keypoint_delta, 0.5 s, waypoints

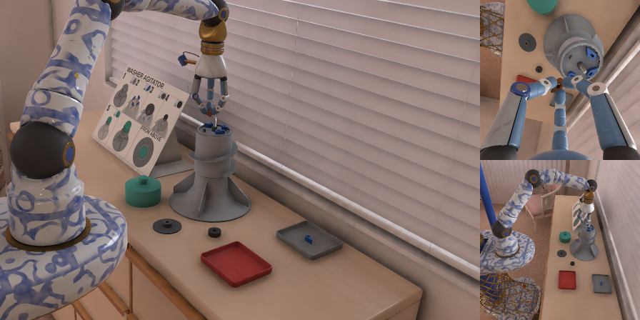R -50 437 1370, 0 100 1, 86 -1 51, 11, tips 0 -14 147, 11 6 146, -12 7 146. Base. Camera 741, 3 39 92, 100 -7 0

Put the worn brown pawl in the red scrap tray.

R549615351509500504489500495t500509496i491494495m510493495 B500500500
